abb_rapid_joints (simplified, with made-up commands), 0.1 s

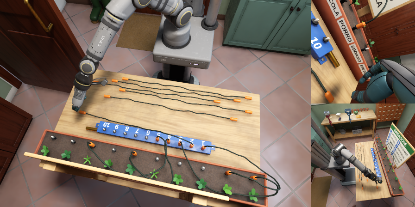R joints 42 38 3 92 -135 -7 93, 515 -359 120, 2 -41 -91, 100 -7 5, 11, tips 13 22 105, 13 56 105, 5 36 62. Torso joints 577. Base. Camera 780 77 892, -40 -12 -91, -20 98 -4
MoveAbsJ [41.8,38.1,2.8,91.7,-134.9,-6.9,93.5], v10, fine, tool0;
g_MoveTo 11.3;
Set_thumb [13.0,22.3,104.8];
Set_index [12.9,56.3,105.4];
Set_middle [5.4,36.1,61.9];
Set_torso [576.9];
Set_base [0.0,0.0,0.0];

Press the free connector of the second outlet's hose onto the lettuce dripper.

MoveAbsJ [50.6,45.4,15.2,93.3,-139.9,8.0,83.8], v500, fine, tool0;
g_MoveTo 10.9;
Set_thumb [12.8,22.4,104.8];
Set_index [13.0,56.0,105.4];
Set_middle [5.4,36.2,62.1];
Set_base [0.0,-0.1,0.0];
